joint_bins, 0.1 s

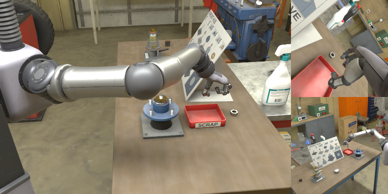R joints 129 71 44 92 67 63 -113, 537 -424 91, 0 1 -100, 75 -66 0, 28, tips 13 11 90, 13 68 92, 5 36 62, -8 34 55. Torso joints 740. Base. Camera -262 -825 619, 62 58 -52, 67 -74 -3

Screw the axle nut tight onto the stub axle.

119 119 128 111 136 118 121 90 128 128 128 128 128 128 128 128 128 128 128 128 128 128 128 128
